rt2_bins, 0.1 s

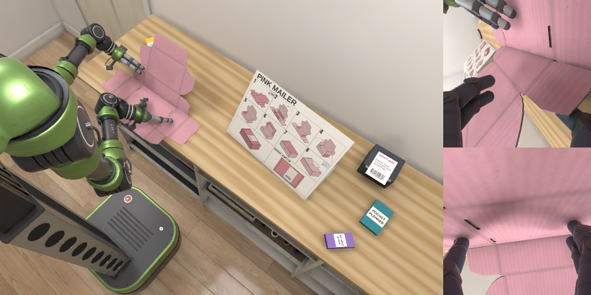R 466 57 20, 72 5 -70, -2 100 5, 126, tips 0 -74 146, 12 74 147, -12 74 147. L 554 233 72, 16 -91 -38, 33 41 -85, 60, tips 0 39 145, 12 -37 147, -12 -38 146. Base. Camera 57 -640 1117, 36 30 -88, 64 -77 0

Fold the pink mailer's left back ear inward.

0 128 128 128 128 128 128 20 128 127 128 128 128 128 128 128 128 121 131 130 127 132 128 134 128 128 128 128 128 128 128 128 128 128 128 128
